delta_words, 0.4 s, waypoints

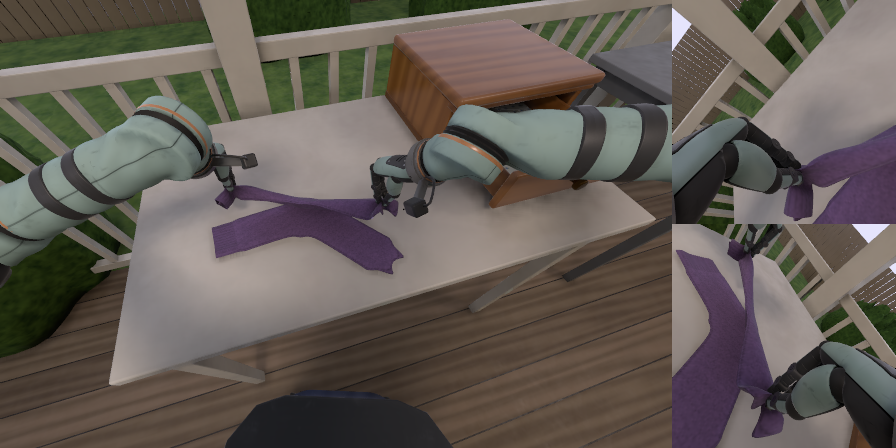R 81 364 303, -1 100 1, -62 -1 79, 0, tips 13 32 105, 18 41 105, 2 39 104. L -209 361 340, 0 100 1, 29 1 -96, 0, tips 14 -32 105, 19 -43 106, 7 -41 105. Base. Head 2 41. Camera 1244, -1 83 56, 100 1 0

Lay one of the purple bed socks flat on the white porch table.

R left 5 down 39 near 41 tipaway 0 open 1t504529485i497482490m502493496 L left 5 down 40 near 41 tipnear 1t502469485i496520490m498510495
